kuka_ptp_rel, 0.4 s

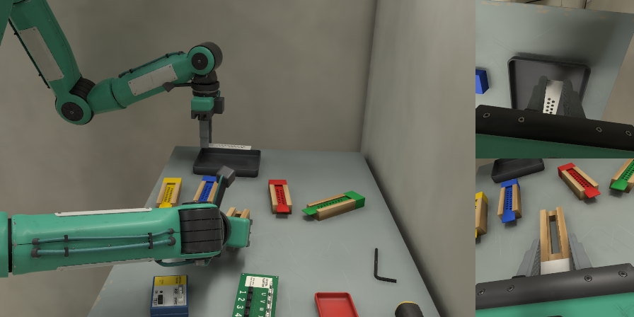R joints 25 24 -39 75 95 -53 102, 609 -65 839, 17 87 -46, 98 -19 1, 39. L joints 13 16 -7 104 19 -114 6, 520 297 882, 0 0 -100, 10 100 0, 24. Torso joints 769. Camera 667 -887 1304, -5 93 -37, 100 6 2

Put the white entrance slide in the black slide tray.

R: GRIP(29.5)
L: PTP_REL {A1 -0.80, A2 -0.21, A3 1.27, A4 0.57, A5 -0.30, A6 0.01, A7 1.77}
L: GRIP(0.0)
